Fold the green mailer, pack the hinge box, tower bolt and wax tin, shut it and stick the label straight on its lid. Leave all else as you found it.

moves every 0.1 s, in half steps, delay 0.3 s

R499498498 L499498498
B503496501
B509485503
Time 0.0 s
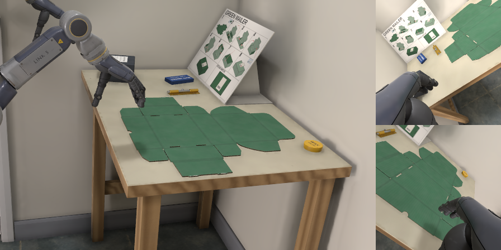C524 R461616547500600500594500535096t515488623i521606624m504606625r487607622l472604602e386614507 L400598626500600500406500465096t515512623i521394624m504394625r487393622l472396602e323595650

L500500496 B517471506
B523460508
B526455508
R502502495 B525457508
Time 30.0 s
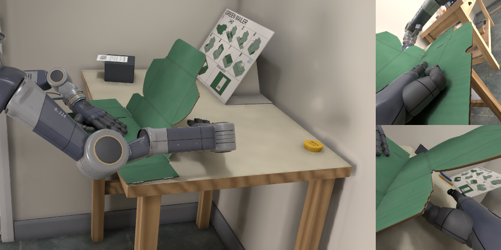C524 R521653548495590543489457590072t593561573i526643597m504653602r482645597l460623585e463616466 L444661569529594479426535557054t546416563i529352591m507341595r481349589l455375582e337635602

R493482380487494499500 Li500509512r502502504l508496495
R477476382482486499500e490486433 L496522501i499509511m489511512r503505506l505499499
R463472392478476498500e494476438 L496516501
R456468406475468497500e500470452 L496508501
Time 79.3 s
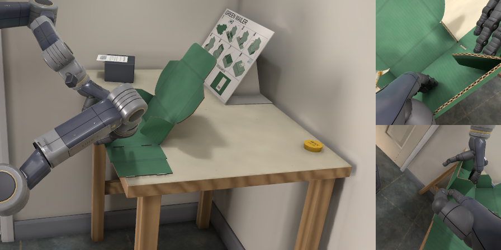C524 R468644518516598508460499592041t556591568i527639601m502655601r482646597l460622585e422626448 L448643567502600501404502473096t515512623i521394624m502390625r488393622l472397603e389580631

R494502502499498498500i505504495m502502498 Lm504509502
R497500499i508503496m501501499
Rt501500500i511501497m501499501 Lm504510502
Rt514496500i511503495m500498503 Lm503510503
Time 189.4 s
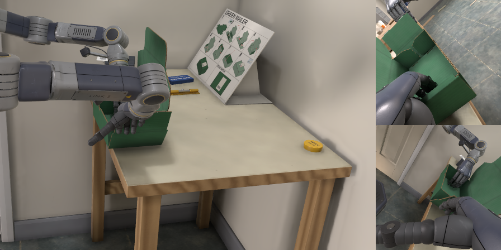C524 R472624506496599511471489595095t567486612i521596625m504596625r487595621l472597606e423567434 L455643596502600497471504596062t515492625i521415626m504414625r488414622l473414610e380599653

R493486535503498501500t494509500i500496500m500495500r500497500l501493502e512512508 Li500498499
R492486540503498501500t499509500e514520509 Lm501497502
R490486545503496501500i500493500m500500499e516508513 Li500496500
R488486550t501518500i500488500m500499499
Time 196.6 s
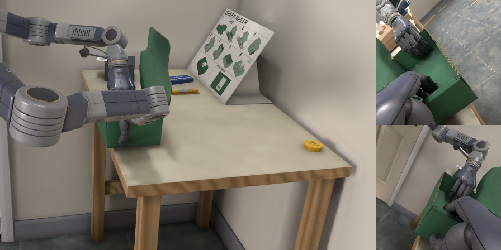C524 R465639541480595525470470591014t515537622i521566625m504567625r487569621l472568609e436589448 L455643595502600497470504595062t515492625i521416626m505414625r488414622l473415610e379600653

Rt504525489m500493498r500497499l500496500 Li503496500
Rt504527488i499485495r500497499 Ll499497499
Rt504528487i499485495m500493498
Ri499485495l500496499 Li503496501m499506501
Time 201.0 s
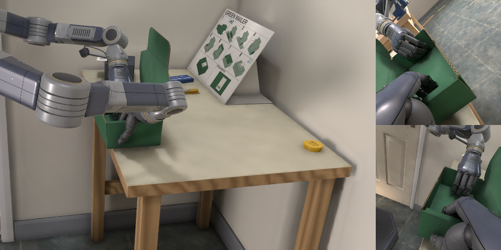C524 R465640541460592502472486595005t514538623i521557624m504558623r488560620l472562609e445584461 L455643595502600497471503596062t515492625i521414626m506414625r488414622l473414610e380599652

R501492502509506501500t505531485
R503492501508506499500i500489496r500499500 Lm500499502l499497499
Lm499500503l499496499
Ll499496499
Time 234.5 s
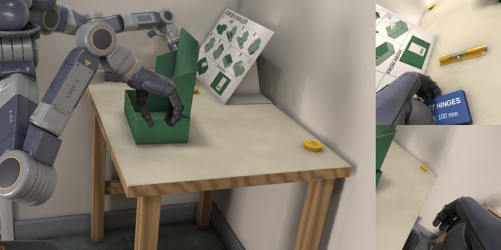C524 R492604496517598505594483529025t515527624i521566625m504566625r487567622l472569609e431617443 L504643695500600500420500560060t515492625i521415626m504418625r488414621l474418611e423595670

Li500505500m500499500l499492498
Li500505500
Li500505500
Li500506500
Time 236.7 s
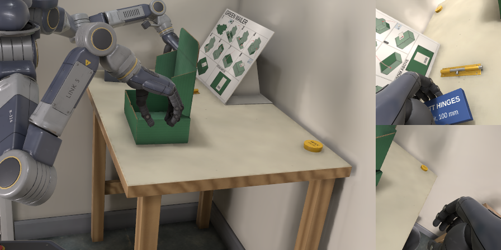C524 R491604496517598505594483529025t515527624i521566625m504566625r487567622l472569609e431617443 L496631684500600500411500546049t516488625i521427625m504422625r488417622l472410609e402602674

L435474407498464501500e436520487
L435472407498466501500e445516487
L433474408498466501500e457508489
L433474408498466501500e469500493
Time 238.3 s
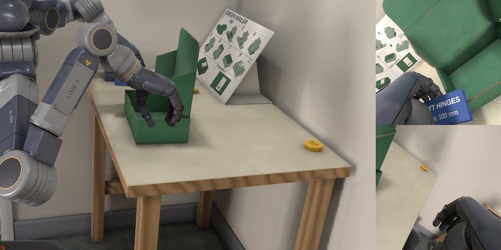C524 R492604496516599505594483529025t515527624i521566625m504566625r487567622l472569609e431617443 L462617601500600501403500475049t515488625i521427625m504422625r488417622l472410609e431569669

L573508488e512508493
L579510514e491512510
L564508520e489512511
L540504514
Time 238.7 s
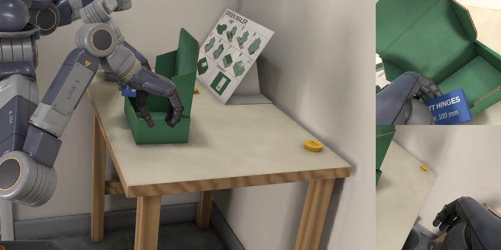C524 R492604495517598505594483529025t515527624i521566625m504566625r487567622l472569609e431617443 L472618586500600500403500474049t515488625i521427625m504422625r488417622l472410609e445565657

L516500507
hold
L498498501
hold
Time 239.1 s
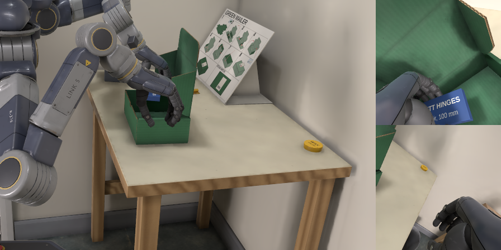C524 R492604496517598505594483529025t515527624i521566625m504566625r487567622l472569609e431617443 L485620589499600500403499474049t515488625i521427625m504422625r488417622l472410609e444567659

L498502501
L498512501
L497528499
L497550499
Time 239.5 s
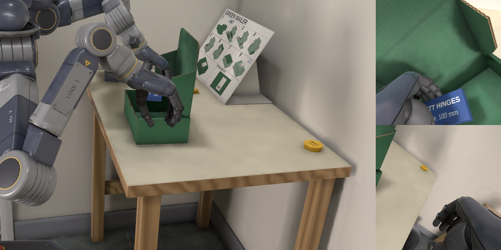C524 R492604496517598505594483529025t515527624i521566625m504566625r487567622l472569609e431617443 L485621589500600500403500474049t515488625i521427625m504422625r488417622l472410609e444567659

L497564499e506530498
L498564501e506530498
L498554501e502526495
L496538501
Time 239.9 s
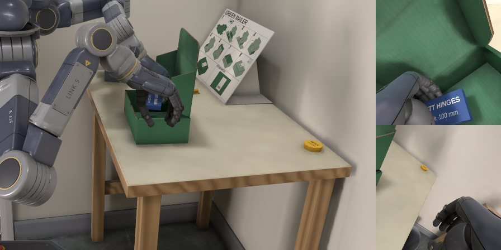C524 R492604496517598505594483529025t515527624i521566625m504566625r487567622l472569609e431617443 L485633588500600500403500474049t515488625i521427625m504422625r488417622l472410609e445573659

L496524501
L497516499
L498508501
L498502501
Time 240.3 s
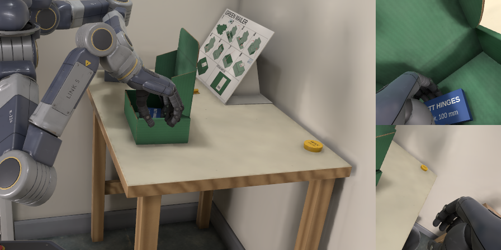C524 R492604496517598505594483529025t515527624i521566625m504566625r487567622l472569609e431617443 L485641589500600500403500474049t515488625i521427625m504422625r488417622l472410609e445578659

hold
hold
hold
hold
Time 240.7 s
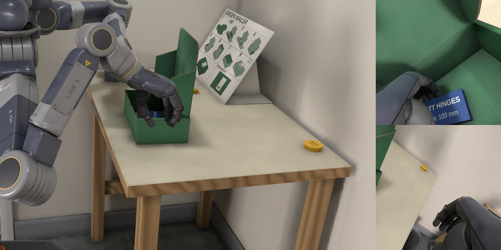C524 R492604496517598505594483529025t515527624i521566625m504566625r487567622l472569609e431617443 L485642588500600500403500474049t515488625i521427625m504422625r488417622l472410609e445579658

Lt500479497i499513497r501503500
L497498503
hold
L498498501
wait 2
L498500501t500486499i500509499m500504499r500501500
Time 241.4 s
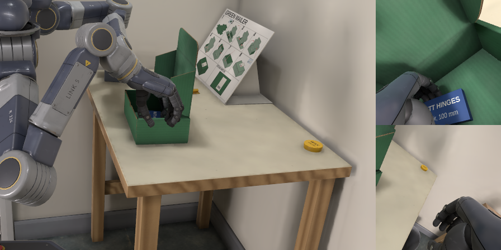C524 R492604495517598505594483529025t515527624i521566625m504566625r487567622l472569609e431617443 L485642589500600500403500474049t515488625i521426625m504422625r488417622l472410609e445578659

Lt500497500i500502500m500501500
L498498501t500501500i500499500m500499500r500499500l500499500
Lt500502500i500498500m500497500r500497500l500498499
Lt500503500i500496500m500496500r500496500l500496499
Lt500504500i500493500m500495500r500494500l500494498
Lt500507500i500488500m500493500r500493500l500493497
Lt500503500r500497500l500497499
Lr499500500l499500500
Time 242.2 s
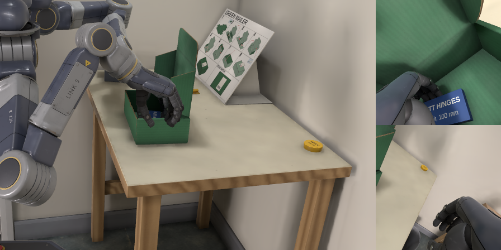C524 R492604495517598505594483529025t515527624i521566625m504566625r487567622l472569609e431617443 L485642589500600500403500474058t515492625i521422626m504417626r488413622l472407608e445579659

Ll500502501
Ll500504502
hold
L498496501
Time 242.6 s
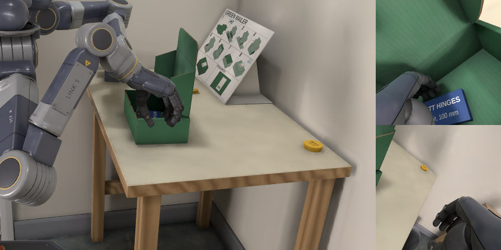C524 R492604495517598505594483529025t515527624i521566625m504566625r487567622l472569609e431617443 L485642589500600500403500474068t515496625i521412626m504412626r487410622l472405607e445579659

L498494501
L496486500
L494464500
Re502500499 L491442499e499466503
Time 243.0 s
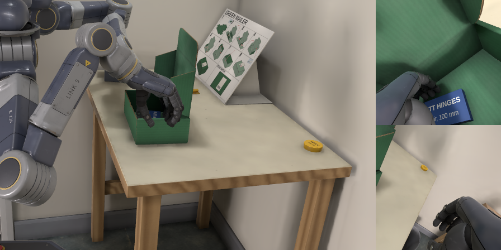C524 R492604495517598505594483529025t515527624i521566625m504566625r487567622l472569609e431617443 L485642589500600500403500474068t515495625i521412626m504412626r487411622l472409608e445578659

L483424496e499454498
L480420493e499460498
L483438496e499470496
L487460499e497478499
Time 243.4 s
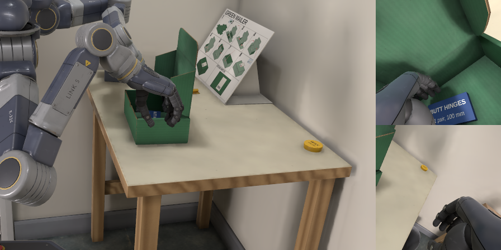C524 R492604496517598505594483529025t515527624i521566625m504566625r487567622l472569609e431618443 L483630588500600500403500474068t515495625i521412626m504412626r487411622l472409608e444572659

hold
L498496501
hold
hold
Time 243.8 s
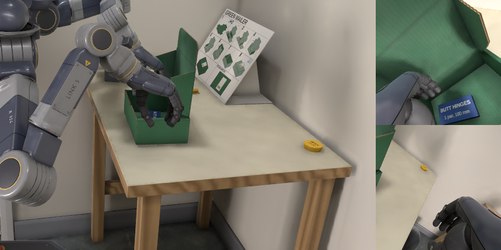C524 R492604495517598505594483529025t515527624i521566625m504566625r487567622l472569609e431617443 L480621588500600500403500474068t515495625i521412626m504412626r487411622l472409608e444567659

hold
Lt499502500i499496500m500507498r500503499l500501500
L498498501t499508500i497490500m500524488r501523494l501512503
Lt500513499i496487499m501541466r501540477l505536496
Lt500514498i495488498m502534458r502544455l507552473
Li497492498m502520463r502527453l505539453
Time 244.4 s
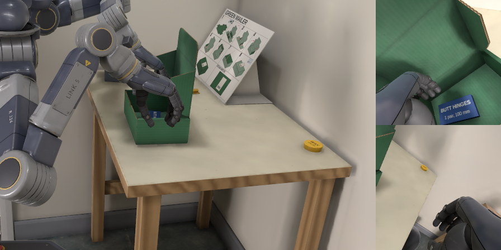C524 R492604495517598505594483529025t515527624i521566625m504566625r487567622l472569609e431617443 L480621588500600500403500474068t515496625i520410626m504416624r487413621l472410609e444567659

Ll501515459
Lt500502500m500501492l500500478
Lm500500497r500500495l500498493
Lr501500498l500499497
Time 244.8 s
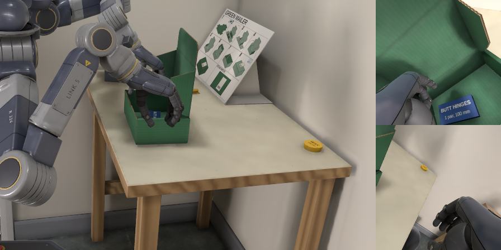C524 R492604495517598505594483529025t515527624i521566625m504566625r487567622l472569609e431617443 L480620588500600500403500474071t515511623i515395624m506456578r490460571l479463569e444567659

Ll500499497
Li500503501l501500498
L486496497t500491502i499514502
L467494492t500489501i499517499
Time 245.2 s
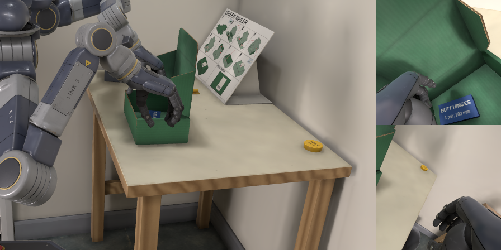C524 R492604495517598505594483529025t515527624i521566625m504566625r487567622l472569609e431617443 L480620588500600500403500474072t515512623i515394624m506456575r490460566l478460561e444567659

L444490494t500489501i500514496
L425486500t500491498i500511487e498488501
L429486528t500490493i501511484
L448492568t500488486i501509487
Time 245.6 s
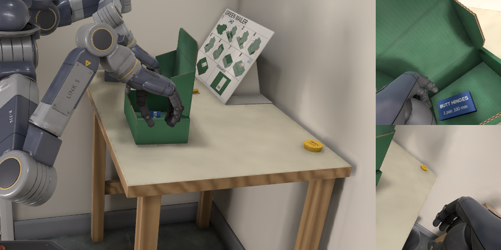C524 R492604495517598505594483529025t515527624i521566625m504566625r487567622l472569609e431617443 L474619586500600500403500474052t515502625i515412623m506456575r491460566l479461560e445566658

L463496597t501489484i501503494
L473498605t501492491i500499500e326528587
L477498608t500495499i501505499m500500498r499500498l500500499
L475498611t499500500i500502499m500500499r499500500
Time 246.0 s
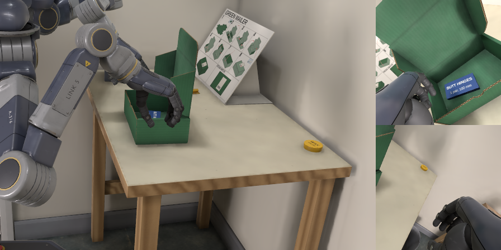C524 R492604495516598505594483529025t515527624i521566625m504566625r487567622l472569609e431618443 L462617599500600500403500474033t516487612i516423608m506456575r491460566l479461560e427568671

L485500607500506500500t500496499i501506498m500500498r500499498l500500498
L503506598502516499500t500500496i499498500m500500501r500500501l500500501e351544478
L529514583502530499500t500500501i500501500r500499500l500500501e411536477
L556522566502544499500t500501498i499497501r500500501l500500501
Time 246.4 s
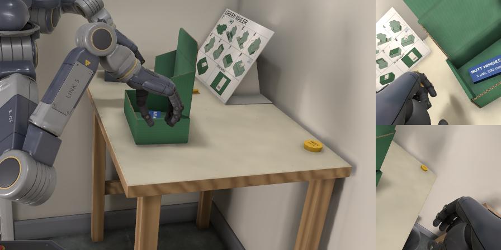C524 R491604496517598505594483529025t515527624i521566625m504566625r487567622l472569609e431618443 L458617626500600499402500478026t516483609i517427607m506456573r490460565l479461559e383579679

L572526555502554499500
L578526549502558499500
L578526549502560499500i500499500
L578526549502560499500
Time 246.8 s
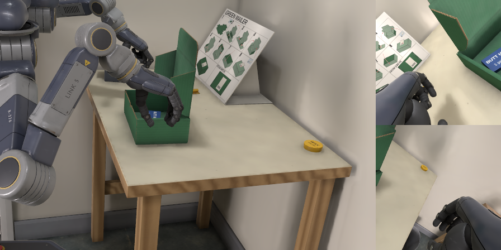C524 R492604496517598505594483529025t515527624i521566625m504566625r487567622l472569609e431617443 L469622639500600499400500507027t516483607i516425608m506456574r490460566l479461560e375586676

L578526549502560499500
L578528551502558499500
L576526549501556497500
L572524545501554497500e611494486
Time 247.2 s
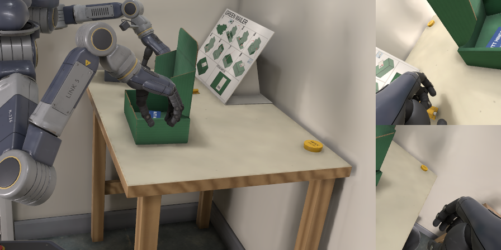C524 R492604496517598505594483529025t515527624i521566625m504566625r487567622l472569609e431617443 L487628650499600500414499550028t516483607i516424608m506456574r490460566l479461560e392592677

L566526542502550499500e611484477
L556530538502542499500e602484470
L542534529501532497500
L522532517501518497500
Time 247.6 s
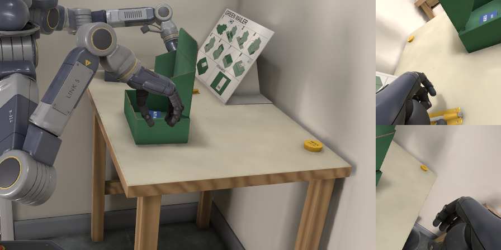C524 R492604496517598505594483529025t515527624i521566625m504566625r487567622l472569609e431617443 L504634659499600500441500581028t516483607i516424608m506456574r490460566l479461560e416591674

L505524507502506499500
L499512503
hold
hold
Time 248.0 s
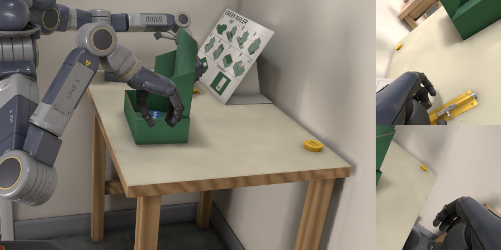C524 R492604496517598505594483529025t515527624i521566625m504566625r487567622l472569609e431617443 L510641663500600500455500589028t516483607i516424608m506456574r490460566l479461560e428591669

L497506499
L496516500
L493524499
L495530498
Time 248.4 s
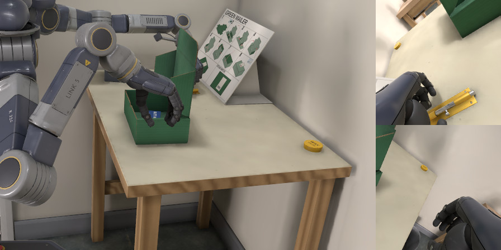C524 R492604496517598505594483529025t515527624i521566625m504566625r487567622l472569609e431617443 L510642663500600500455500589028t516483607i516424608m506456574r490460566l479461560e428592669

L497524499
L497514499
L497506499
hold
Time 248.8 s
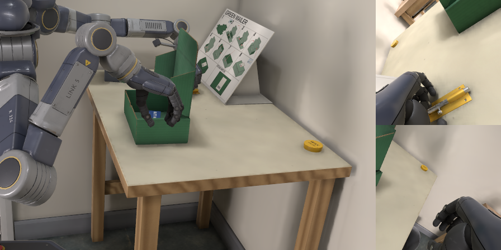C524 R492604496517598505594483529025t515527624i521566625m504566625r487567622l472569609e431617443 L509648663500600500455500589028t516483607i516424608m506456574r490460566l479461560e427595668

hold
Lt501496500i500504501
Lt501495500
Li500505501
Lt501497500i501505501
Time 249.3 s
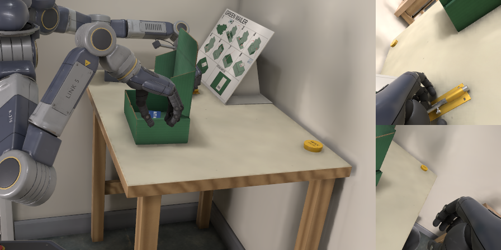C524 R491604496517598505594483529025t515527624i521566625m504566625r487567622l472569609e431618443 L509648663500600500455500589027t516483606i516424607m506456574r490460566l479461560e427595668

hold
Li500505501
Lt500499500i500505500
Lt500497500
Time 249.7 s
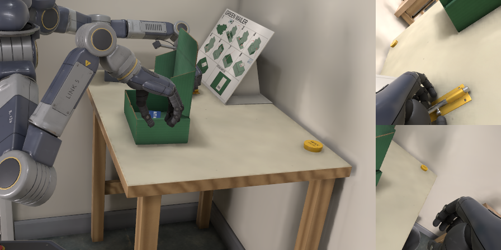C524 R492604495517598505594483529025t515527624i521566625m504566625r487567622l472569609e431618443 L509648663500600500455500589020t517478606i517429607m506456574r490460566l479461560e427595668

Lt500496500i500500501
Lt500497500
Lt500498499i500503499m500500499r500500499l500500499
Lt500495498i501507498m500500497r500500497l501500497
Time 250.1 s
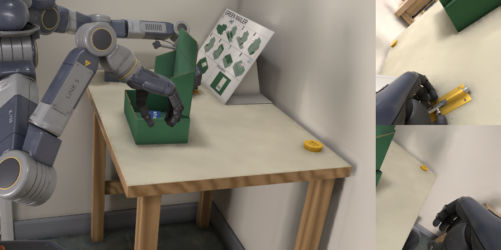C524 R491604496517598505594483529025t515527624i521566625m504566625r487567622l472569609e431617443 L509648663500600500455500589016t517476607i517433607m506456574r490460566l479461560e427595668

Lt501492497i502510496
Lm500500497r500500497
Lt501491497i502511496m500500497r500500497l501500497
Lm500500497
Lm500500497r500500497
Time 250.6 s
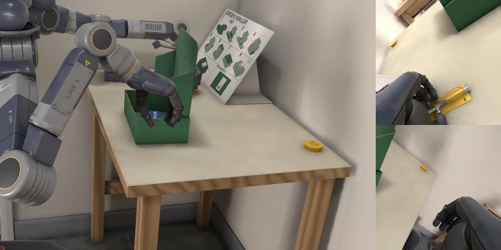C524 R492604496517598505594483529025t515527624i521566625m504566625r487567622l472569609e431617443 L509648663500600500455500589016t517475606i518432607m506456571r490460563l479461557e427595668

Lm500500497r500500497l500500498
L496498501
L496490500m500500497r500499497l500500498
L492470497500496500500
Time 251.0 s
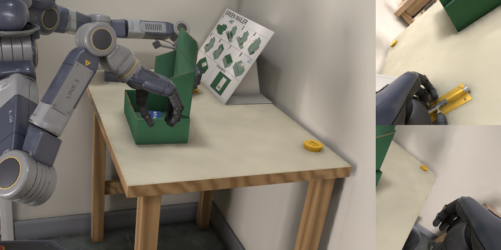C524 R491604496517598505594483529025t515527624i521566625m504566625r487567622l472569609e431617443 L509648663500600500455500589016t517475607i518433607m506456568r490460560l479461554e427595668

L486452493500490500500t500491496m500500497l500499499
L468448480500478500500e442490527
L449452469500464500500m500499498r499499499l500499499e410496534
L433458462500454500500e395504529
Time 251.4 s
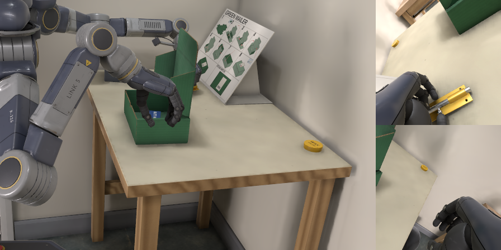C524 R492604496516599505594483529025t515527624i521566625m504566625r487567622l472569609e431617443 L508643663500600500452500587016t518475607i518433608m506456564r491459557l479460552e424594670

L426464454499448498500e390502520
L421464448497444499500r500498499l500499499e389494512
L418462445498442501500
L418464445498440501500
